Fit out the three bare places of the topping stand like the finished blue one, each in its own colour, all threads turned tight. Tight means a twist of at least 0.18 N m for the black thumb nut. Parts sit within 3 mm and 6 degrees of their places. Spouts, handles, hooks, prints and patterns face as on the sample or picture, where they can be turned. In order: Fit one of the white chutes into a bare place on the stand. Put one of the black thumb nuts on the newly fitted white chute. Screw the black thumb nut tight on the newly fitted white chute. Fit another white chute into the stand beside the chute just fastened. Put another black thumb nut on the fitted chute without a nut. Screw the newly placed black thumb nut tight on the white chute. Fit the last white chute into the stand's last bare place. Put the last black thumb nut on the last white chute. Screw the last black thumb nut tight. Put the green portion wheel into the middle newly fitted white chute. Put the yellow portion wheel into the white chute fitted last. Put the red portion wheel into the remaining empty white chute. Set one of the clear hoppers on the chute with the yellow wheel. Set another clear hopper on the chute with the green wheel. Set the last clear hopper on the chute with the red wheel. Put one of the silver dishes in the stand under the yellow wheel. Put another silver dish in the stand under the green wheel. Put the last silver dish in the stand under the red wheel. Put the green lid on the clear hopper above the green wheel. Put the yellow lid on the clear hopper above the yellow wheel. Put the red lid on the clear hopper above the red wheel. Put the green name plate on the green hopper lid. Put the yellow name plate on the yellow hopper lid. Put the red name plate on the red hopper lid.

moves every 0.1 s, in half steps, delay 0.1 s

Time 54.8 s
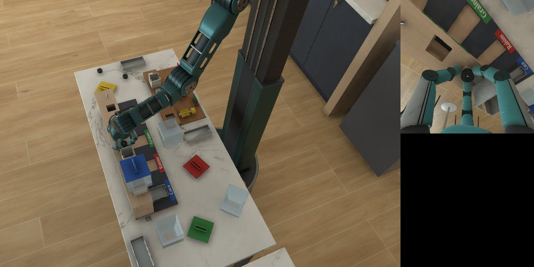C556 R438798431500600500557500418024t500480653i518510653m482510653e497732460

Rt500503500
Rt500510495i487492493m513493493
Rt500519490i474485485m525486485
Rt500525485i467481477m533481477
R500498498500502500500
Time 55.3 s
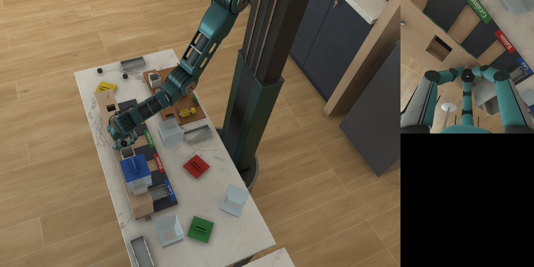C556 R438798431500600500557500418021t500482652i516509652m484509652e497732460

R500498500500514500500m531482478
R502498500500528500500
R502498498500538500500
R500498498500542500500
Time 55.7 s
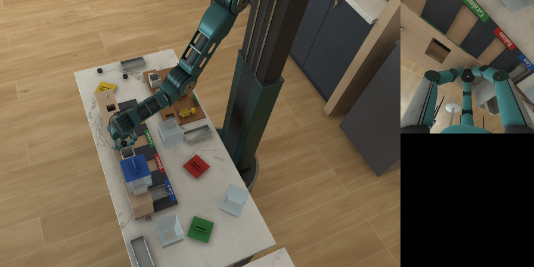C556 R438798431500600500546500411020t500483652i516509651m483510652e495729458

R498498498500540500500
R498498498500536500500
R498498498500528500500
R498498498500522500500
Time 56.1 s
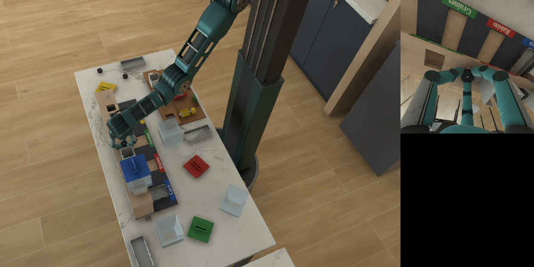C556 R438798431500600500521500402020t500483652i515509651m483510652e491725456

Ri470483478m532482477
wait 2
Rt500512494i483491491m518490490
Rt500501500i499500500m501500500
Rt500499500i501500500m499500500
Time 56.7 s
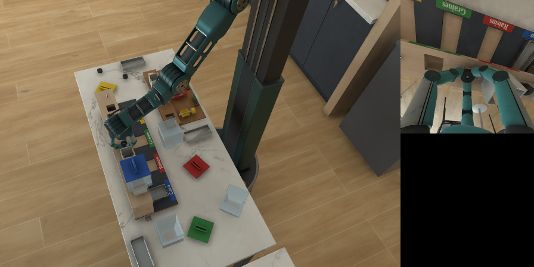C556 R439798431500600500515500401021t500482652i516509652m483510652e490724455

Rt500499500i501501500m499501500
R498500500500502500500t500499499i501501499
Rt500498499i501501499m498501499
Rt500494500i504502500m496502500
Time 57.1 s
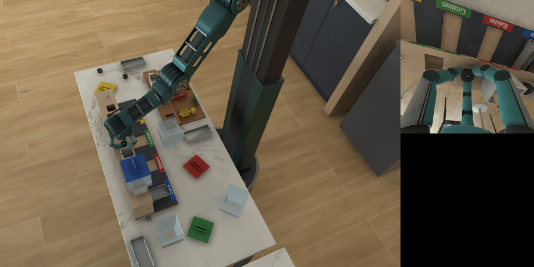C556 R438798431500600500514500401026t500479652i519511652m481511652e489724455

Ri505503500
R500500500
Ri502501500
hold
hold
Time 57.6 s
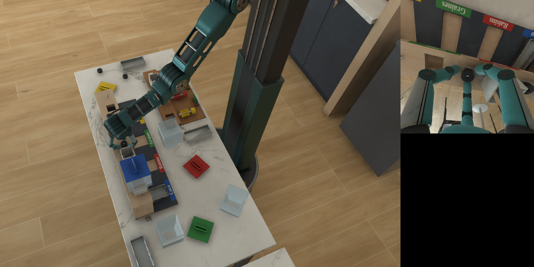C556 R438798431500600500514500401036t500474652i523513652m478513652e489724455

R500500500500480500500
R500500500500460500500
R502500500500446500500
R502500500500442500500
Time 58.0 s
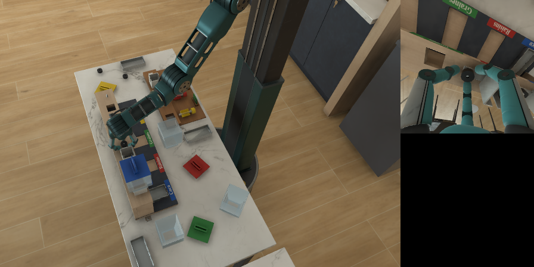C556 R438798431500600500537500407036t500474652i523513652m478513652e493728457

R500500500500450500500
R500500500500464500500
R500500500500482500500
hold
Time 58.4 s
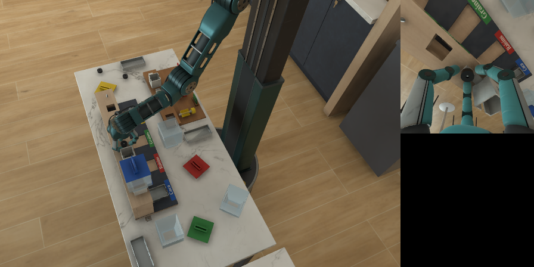C556 R438798431500600500561500421036t500474652i523513652m478513652e498732461

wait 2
R500500500t500504500i497498500m504498500
hold
Rt500504500m504498500
Rt500504500i497498500m504498500
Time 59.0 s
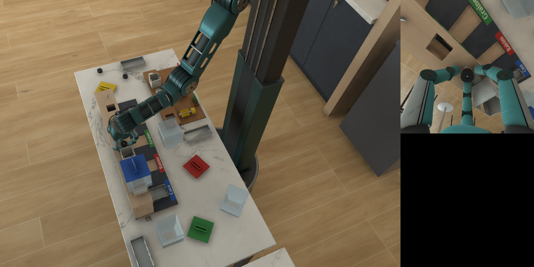C556 R438798431500600500561500421030t500477652i521512652m480511652e498732460

Rt500504500i497498500m504497500
Rt500504501i497498501m501500500
Rt500499500i497498500
Rt500505497i494497497m508495496
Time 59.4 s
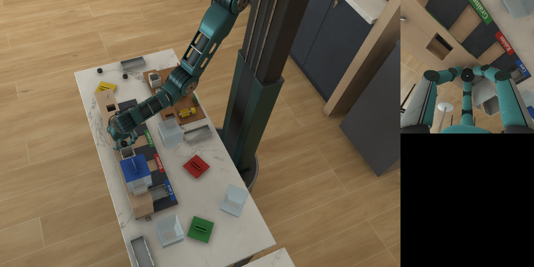C556 R438798431500600500561500421025t500480653i518510653m481511653e498732460

Rt500514493i483490490m520488489
Rt500519490i478487486m526485484
Rt500518491m524486485
hold
hold
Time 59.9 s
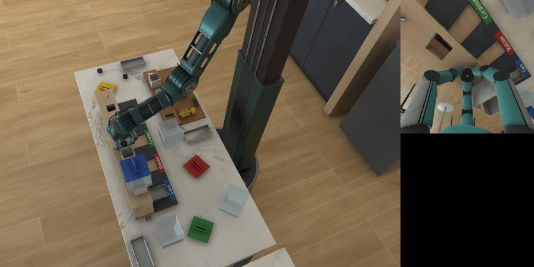C556 R438798431500600500561500421021t500482652i516509651m484509652e498732460

hold
R500498502500514500500
R500498502500532500500
R500500502500542500500t500519490i478488486m525485484
R500498502500544500500t500521488i475486483m527484481
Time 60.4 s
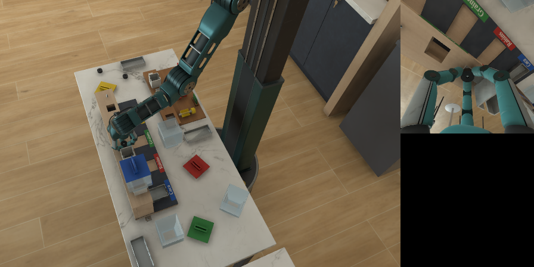C556 R438798431500600500545500411020t500482651i517510651m484509652e495729458

R502498500500544500500t500523487i472484480m530482478
R502498500500540500500t500523487i470483478m531482477
R502498500500532500500m530482478
R502498498500524500500
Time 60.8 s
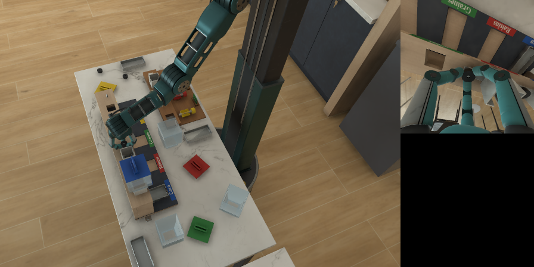C556 R438798431500600500520500402019t500484651i517510651m485509652e490725456

R502498498500514500500
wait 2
Rt500517491i476486485m523487485
Rt500506497i491495496m508495496
Rt500499500i500500501m499500500
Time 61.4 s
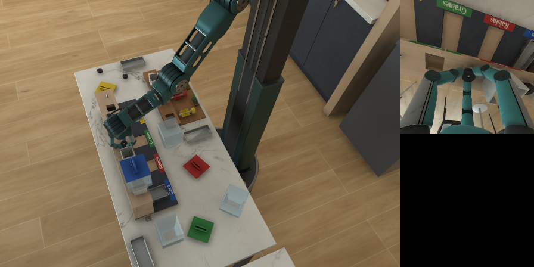C556 R438798431500600500515500401020t500483651i518510652m485509652e489724455

Rt500499500i501500500
Rt500498500i501501500m499501500
Ri502501499m499501499
Rt500496500i504502500m495503500
Rt500494500m494503500
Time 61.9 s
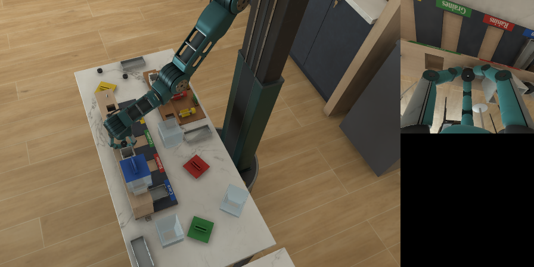C556 R438798431500600500514500401026t500480652i520512652m482510652e489724455

Rt500493500i502501500
Rt500496500m498501500
Rt500499500
Rt500500501
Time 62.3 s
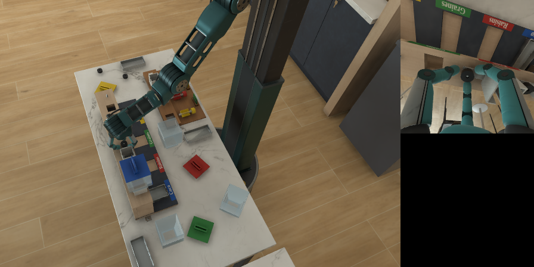C556 R438798431500600500514500401036t500473653i523513653m477513652e489724455

Ri500500501
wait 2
R500500500500480500500
R500500500500460500500
R502500500500446500500
R502500500500440500500
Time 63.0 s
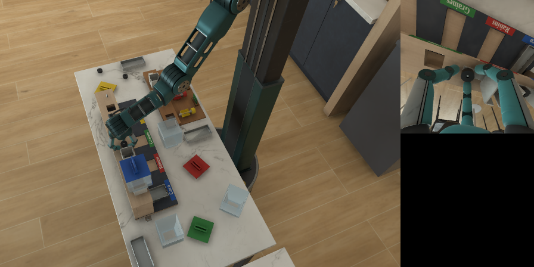C556 R438798431500600500537500407036t500473653i523513653m477513652e493728457

R500500502500450500500
R500500502500466500500
R500500500500482500500
hold
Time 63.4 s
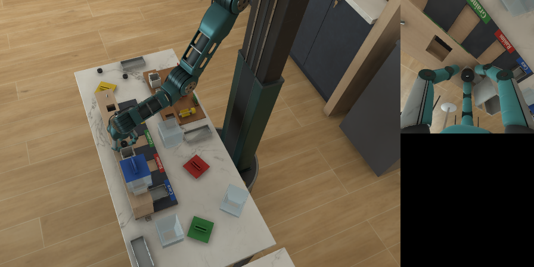C556 R438798431500600500561500420036t500473653i523513653m477513652e498732461

hold
hold
Rt500505500i495497500m504498501
hold
Rt500505500i495497500m504498500
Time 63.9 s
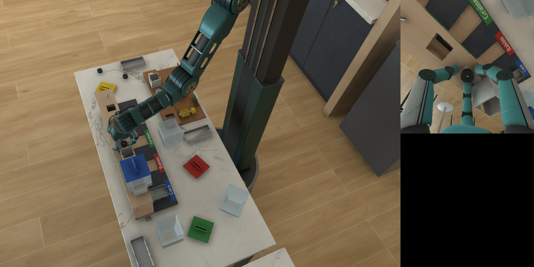C556 R438798431500600500561500421030t500477653i520511653m479512653e498732461

Rt500505500i495497500m505497500
Rt500505500i495497500m505497500
Rt500505500i499499499m502499500
Rt500505498i492495496m507496497
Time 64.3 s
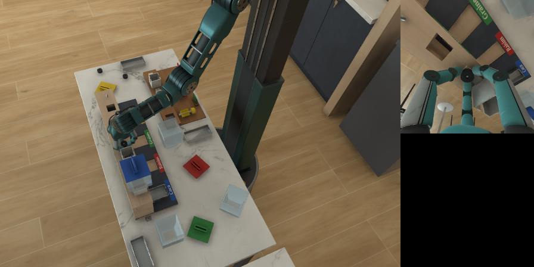C556 R438798431500600500561500421024t500481653i518510654m482510654e498732461

Rt500515492i479488487m520489488
Rt500523487i469482479m530483479
Rt500518490i475486484m525486484
Rt500518490i474485483m526485483
Rt500521488i472484480m529484480
Rt500523486i469482477m531482477
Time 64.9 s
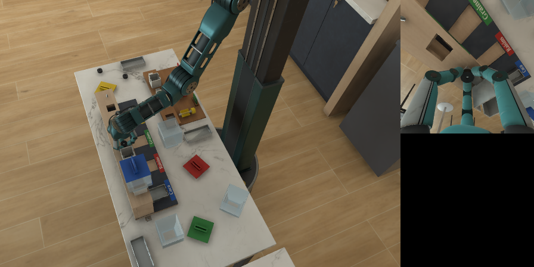C556 R438798431500600500561500421020t500483652i516509652m483510652e498732461

Rt500524486i468482476m533481476
hold
R498498498500508502500
R498498498500524502500
R498498498500538500500
R498498498500544500500
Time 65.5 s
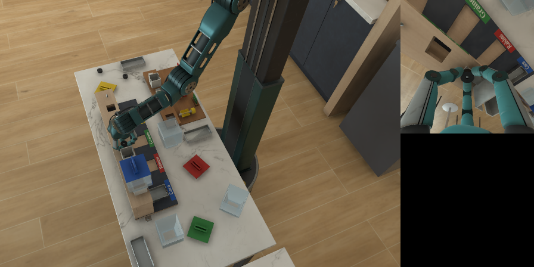C556 R438798431500600500550500413020t500483652i516509652m483510652e496730459

R498498500500546500500
R498498502500546500500t500526485i468482477m531483477
R500498504500540500500
R500498504500530500500
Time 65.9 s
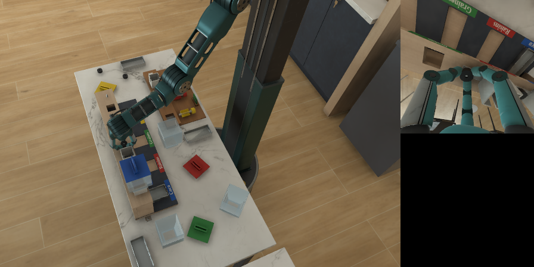C556 R438798431500600500520500402019t500480652i515509652m485509652e491725456

R500498504502520500500
hold
R500498504500506500500
hold
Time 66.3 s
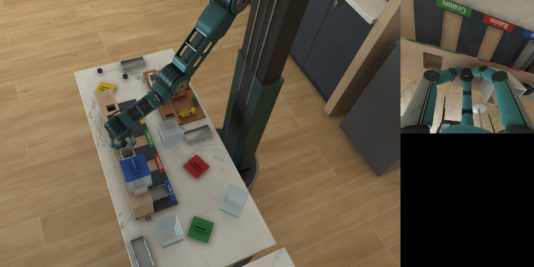C556 R438798431500600500515500401020t500480652i515509652m485509652e489723454

R500498506i470482478m529483478
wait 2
Rt500514494i483490491m516490491
Rt500499500i499500500m501500500
Ri501500500m499500500
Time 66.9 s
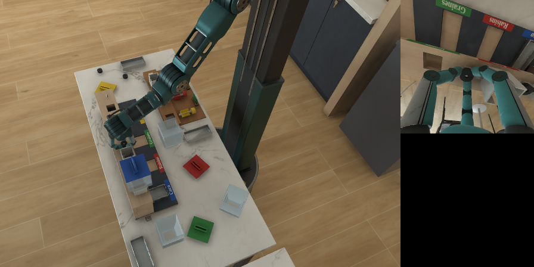C556 R438798431500600500515500401021t500480653i516509653m484509653e490724455

Rt500499500i501501500m499501500
R500500504t500498500i501500499m499500499
Rt500497500i501501499m499501499
Rt500495500i505503499m495503499
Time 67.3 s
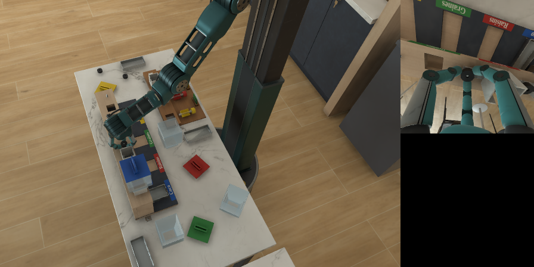C556 R438798431500600500514500401026t500478653i518511653m482511653e489724455

Ri506503499m494503499
Ri504502500m496502500
hold
hold
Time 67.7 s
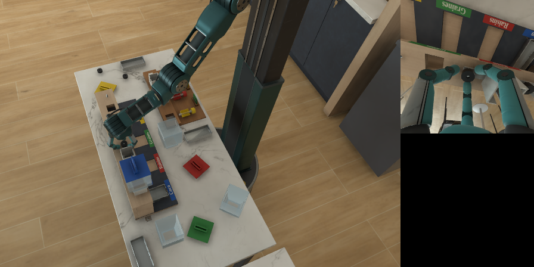C556 R438798431500600500514500401037t500473653i523514652m477513652e489724455

Ri499500500
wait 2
R500482500t500494500i505503500m495503500
R502466502500498500500t500489500i510506500m491505500
R506462512500490500500t500484500i514508500m486508500
